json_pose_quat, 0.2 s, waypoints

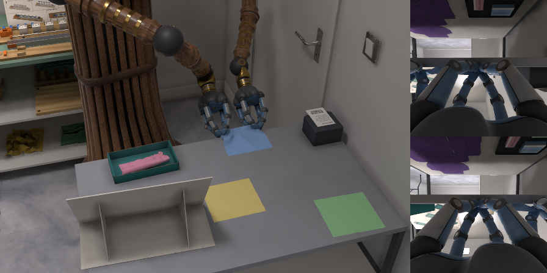R 501 192 11, 84 -22 -50, 52 60 61, 6, tips 0 -13 179, 12 0 179, 0 13 179, -12 0 178. L 543 341 12, 84 -22 -50, -16 77 -61, 8, tips 0 14 177, 14 1 176, 0 -13 177, -13 0 176. Base. Camera 1887 -675 1296, -68 39 -62, 50 86 -1
{"right": {"position": [0.501, 0.192, 0.011], "rotation": [0.483, 0.430, 0.751, 0.131], "gripper": 0.006, "thumb": [0.000, -0.013, 0.179], "index": [0.012, 0.000, 0.179], "middle": [0.000, 0.013, 0.179], "ring": [-0.012, 0.000, 0.178]}, "left": {"position": [0.543, 0.341, 0.012], "rotation": [0.435, -0.227, 0.836, -0.247], "gripper": 0.008, "thumb": [0.000, 0.014, 0.177], "index": [0.014, 0.001, 0.176], "middle": [0.000, -0.013, 0.177], "ring": [-0.013, 0.000, 0.176]}, "base": [0.000, 0.000, 0.000]}

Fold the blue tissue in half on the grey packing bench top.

{"right": {"gripper": 0.000, "thumb": [0.000, -0.012, 0.179], "index": [0.007, 0.003, 0.176], "middle": [0.001, 0.003, 0.174], "ring": [-0.008, 0.003, 0.176]}, "left": {"gripper": 0.006, "index": [0.013, 0.000, 0.176], "middle": [0.000, -0.012, 0.176], "ring": [-0.012, 0.000, 0.176]}}
